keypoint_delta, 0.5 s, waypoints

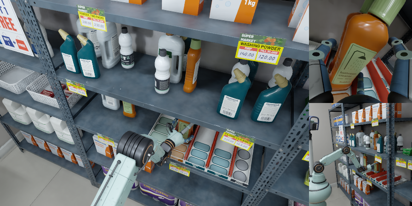R 177 928 797, 64 -1 77, 77 1 -64, 136, tips 0 -71 147, 68 40 147, -67 39 147. Base. Camera 1071, 0 69 72, 100 0 0

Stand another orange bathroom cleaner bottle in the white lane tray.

R457499464496501504503501498t500500500i500500500m500500500 B500500500
